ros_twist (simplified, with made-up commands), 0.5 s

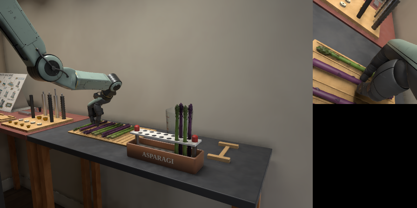R 564 -230 28, 2 2 -100, 66 75 3, 0, tips 19 47 149, 22 71 150, 8 52 81, -14 49 71. Base. Camera -639 -500 354, 98 -5 -18, -5 -100 0

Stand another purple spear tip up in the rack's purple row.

twist: {linear: {x: 0.000, y: 0.001, z: 0.044}, angular: {x: 0.00, y: 0.00, z: 0.00}}
gripper: {position: 0.000}
thumb: {thumb_x: 0.000, thumb_y: 0.000, thumb_z: 0.000}
index: {index_x: 0.000, index_y: 0.000, index_z: 0.000}
middle: {middle_x: 0.000, middle_y: 0.002, middle_z: -0.005}
ring: {ring_x: 0.000, ring_y: 0.002, ring_z: -0.004}
cmd_vel: {linear: {x: 0.000, y: 0.000}, angular: {z: 0.000}}
